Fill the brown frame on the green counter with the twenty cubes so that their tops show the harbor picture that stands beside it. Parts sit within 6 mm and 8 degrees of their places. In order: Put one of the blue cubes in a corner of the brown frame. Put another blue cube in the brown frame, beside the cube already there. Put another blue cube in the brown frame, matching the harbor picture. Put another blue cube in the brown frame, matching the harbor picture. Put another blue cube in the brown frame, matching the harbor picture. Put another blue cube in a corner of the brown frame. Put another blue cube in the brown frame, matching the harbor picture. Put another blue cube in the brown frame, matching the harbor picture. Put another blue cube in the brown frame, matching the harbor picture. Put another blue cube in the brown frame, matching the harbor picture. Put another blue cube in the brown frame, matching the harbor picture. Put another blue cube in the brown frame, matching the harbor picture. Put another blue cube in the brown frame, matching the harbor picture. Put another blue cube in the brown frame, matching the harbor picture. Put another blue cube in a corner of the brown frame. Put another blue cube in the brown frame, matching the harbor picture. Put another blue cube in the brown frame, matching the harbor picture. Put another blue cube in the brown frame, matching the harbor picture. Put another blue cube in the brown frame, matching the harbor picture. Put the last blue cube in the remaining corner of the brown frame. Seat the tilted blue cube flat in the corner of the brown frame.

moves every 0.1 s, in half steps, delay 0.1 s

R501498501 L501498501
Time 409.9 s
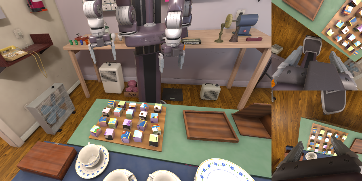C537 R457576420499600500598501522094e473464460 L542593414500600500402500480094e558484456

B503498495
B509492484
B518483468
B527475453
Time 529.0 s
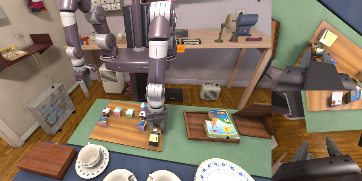C537 R420622422500600500492500400060e431498443 L516642359500600500401500487038e525525392

R566508447500470500500 L528432506500504500500
R576508440500466500500 L559446512500508500500
R582508435499464499500 L587466516500510500500
R585510432499462499500 L604486519501512499500
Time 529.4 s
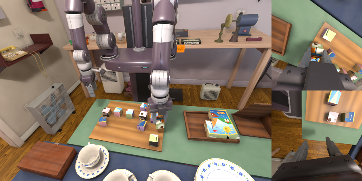C537 R432623411499600500512500401060e440500435 L523630360500600499400500490038e531515398

R585510432499462499500 L609494520501514499500
R585510432499462499500e530514479 L609500520501514499500e564490497
R583510431497460497500e549526461 L607500522500514497500e535494496
R582510432499462499500 L607500522500514494500
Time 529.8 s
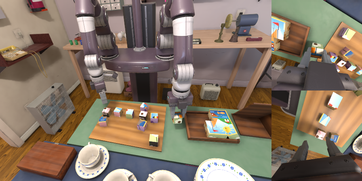C537 R450626397499600500538500408060e450505428 L544628364499600500400499500038e544511400

R583512434500462497500 L606500520499512493500
R583512434500462497500 L599500519499512484500
R582510432499462499500 L590498516496510476500
R580510431499462499500 L578500514498508474500
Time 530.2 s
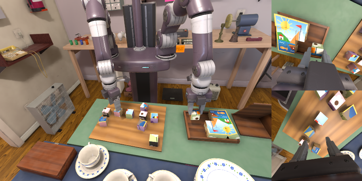C537 R468628383499600500562500422060e461511420 L566629368505600499401505509038e556511402

R580510431499462499489 L563502511498508477500
R579510432494462500500 L545510506497506483500
R579510432490462501500 L530516505499504490500
R578510433487462501500 L514512503500502494500
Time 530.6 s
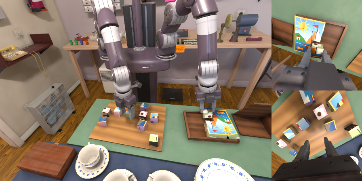C537 R487631367498600498583500444049e473523412 L580631370520598497403520515038e560513402

R575510433487464501500
R572508436486466503500
R566508442487468504500
R557510447490472504500
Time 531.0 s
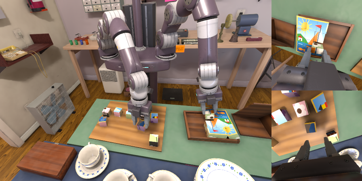C537 R503633353498599489594499467049e482535409 L581632370521598497404522515038e560513402

R547514457491478503500
R532520472491484503500
R517522483493488501500
R507514493
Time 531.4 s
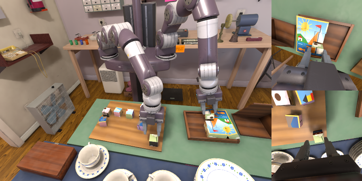C537 R512636345497599484598500480049e486545407 L581632370521598497404521515038e560513402

R501504499
hold
hold
hold
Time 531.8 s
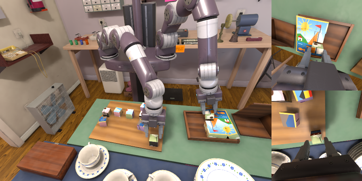C537 R512638344497598483598500482049e486545407 L581632370521598497404521515038e560513402

hold
hold
L496496504
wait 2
L500498503
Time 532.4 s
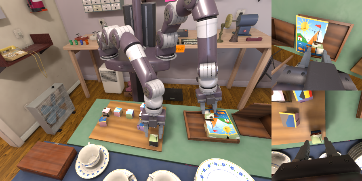C537 R512638344497598483598500482049e486545407 L581632371521598497404521515038e559513402

hold
R499500504 L499508501
R500504506 L497526503
R500508506 L497540503
R499510504 L500542500
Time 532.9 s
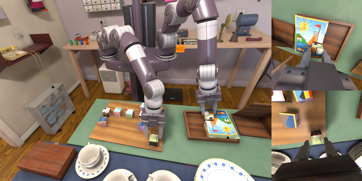C537 R512638345497598483598500482049e486545407 L581634371521598497404521515038e560515401

R499514501 L501534499
R499520499 L506522497
R499520499 L504512499
R497510500 L500506500
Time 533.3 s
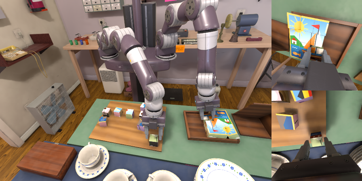C537 R513642345497598483598500482049e487548407 L582642370521598497403521515038e561522397

hold
hold
L497500503
hold
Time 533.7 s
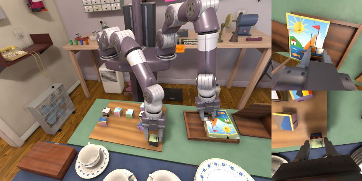C537 R512644344497598483598500482049e487549406 L582643370521598497404521515038e561522397

hold
hold
R499498501500500500460
R499498501500500500460
R500498503500500500462
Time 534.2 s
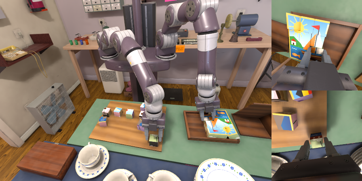C537 R512644344497598483598500482038e487550406 L582643370521598497404522515038e561522397

hold
hold
hold
R497476503 L499500501500500500522
R497452503
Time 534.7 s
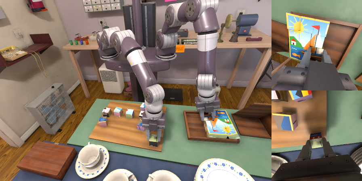C537 R512643344497599483598500482038e487550406 L582643370521598497404522515039e561522397

R500440506499504496500
R500442511499510493500 L499494504
R501454516499520484500 L499476504
R504468521499530476500 L494456503
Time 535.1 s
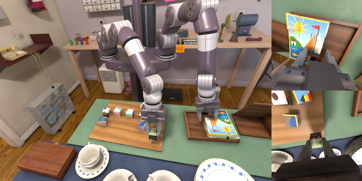C537 R513632345500598482597496477038e485540409 L582642370521598497404521515060e561522397

R505476531499536467500 L473442507503502509500
R505476537501542463500 L447436512505504520500
R506478541504544460500 L423440518507506530500
R509482544505546459500 L405444520506508535491
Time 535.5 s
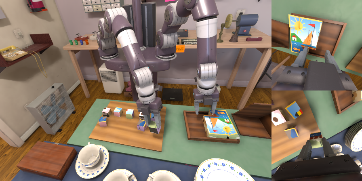C537 R514627352518596479584474452038e481529412 L575631371513599499402513517060e559513401

R508484545508544459500 L396446519506508538500
R506484544512544458500 L396446519506508538500
R506484544513542456500 L396446522506508538500
R506486544516542456500 L398446521506508538500
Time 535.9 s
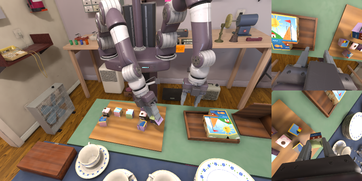C537 R516624362542588476548456424038e474520418 L552618376485599504404484523051e553502409

R508486545519540456500e476494521 L405450520504506535500
R508486545521538455500e480494514 L415456518504506533500
R508486545522538454500e480500514 L422468517502506528500e494496508
R506484541523536455500 L432482516504504524500e490500496
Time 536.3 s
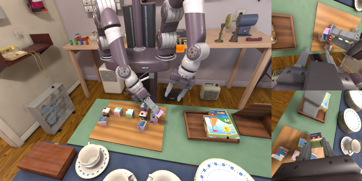C537 R517622370558577474515458410038e470519421 L536610379466594507410465526051e550500413

R505486540525530459500 L449502510503502517500e492508486
R505488537523524464500 L466514508501502513500e496512482
R504490533517518472500 L481512507e502510487
R502490528512512480500 Le499502496
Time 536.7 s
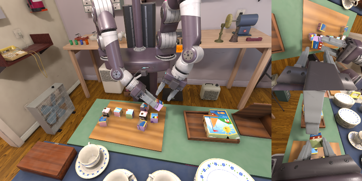C537 R518619378572563472486474404038e467520423 L526611380456589509415455527051e548500412

R501494521507506490500
hold
R500498503501500499500
hold
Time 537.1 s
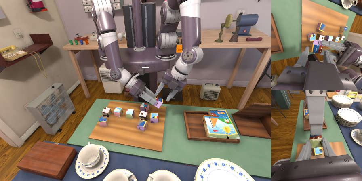C537 R519618381575560472481480404038e466520424 L526611381455589509415455527051e548501411

L499500501
L493508504
L486520505499500501500
L483526505
